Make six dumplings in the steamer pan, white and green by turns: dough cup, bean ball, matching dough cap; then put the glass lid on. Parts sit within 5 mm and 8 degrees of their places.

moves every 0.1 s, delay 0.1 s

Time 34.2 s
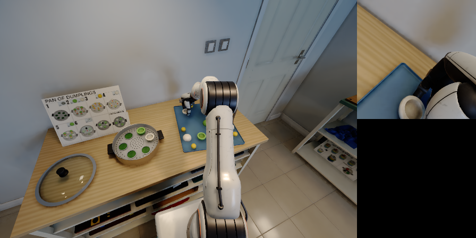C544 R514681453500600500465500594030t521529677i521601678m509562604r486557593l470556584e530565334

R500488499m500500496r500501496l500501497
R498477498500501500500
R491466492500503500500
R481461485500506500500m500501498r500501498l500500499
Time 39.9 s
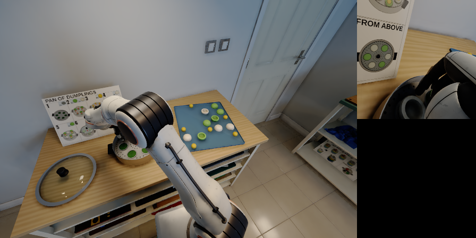C544 R421674390500600500543500590047t521519677i521613678m509561604r486557591l469557581e483557303

Rr500500502
Rl501499501
R501494499l500499501
R501484499l500499501
R507473499
R517466500500501500500
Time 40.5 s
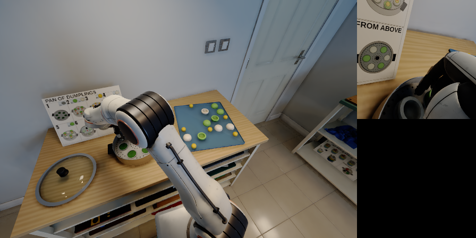C544 R421671390500600500543500590047t521519677i521614678m508561605r486557594l469556584e484556302

R531469500500503500500
R544479501500504500500
R552487501499506500500
R555492501499507500500
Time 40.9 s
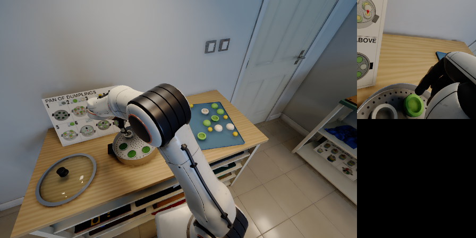C544 R433659390499600501546500589047t521519677i521614678m508561605r486557594l469556584e494548298

R554495500500506499500
R554497500500506499500
R555497501500507499500
R554498501500507499500
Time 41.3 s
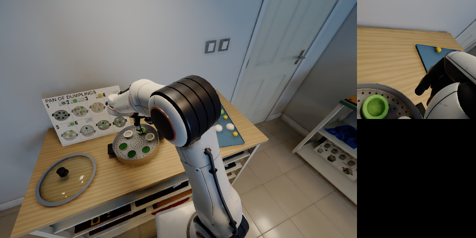C544 R456657391499600500554501584047t521519677i521614678m508561605r486557594l469556584e505541293

R554499501500506499500
R555500501500506499500
R555499501500507499500
R554499500500507499500
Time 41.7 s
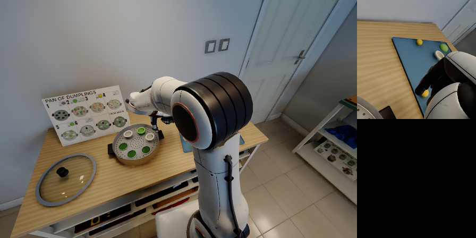C544 R479656392498600500562501579047t521519677i521614678m508561605r486557594l469556584e514538289

R554501500500506498500
R555502501500506498500
R554503501500507499500
R554505501501507499500
